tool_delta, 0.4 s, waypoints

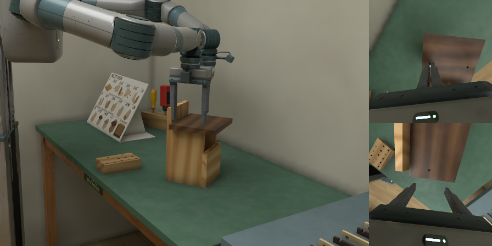R 24 343 1425, 0 100 -2, 92 -1 -39, 96. L 87 353 1609, 0 100 0, -15 0 -99, 6. Base. Camera 599, 1 25 97, 100 -3 0

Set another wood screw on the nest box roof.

R505487466 L499499494500500500515 B500500500
